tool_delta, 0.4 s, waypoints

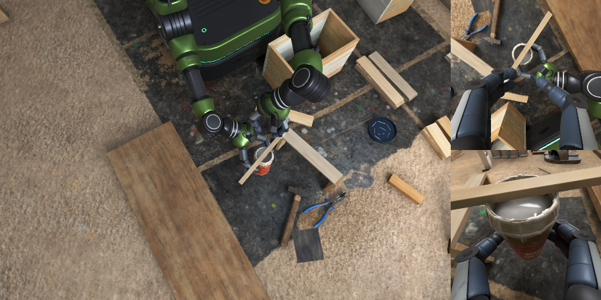R 130 1088 306, 59 50 -63, -73 0 -68, 56, tips 0 -37 145, 12 36 147, -12 38 146. L 126 898 350, -4 98 -20, -98 0 19, 33, tips 0 26 145, 12 -24 147, -12 -24 147. Camera 1233, 0 95 30, 100 0 0

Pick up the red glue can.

R504449438532501482485t500533490i500471492m500470493 L500500500500500500501t500500500i500500500m500500500
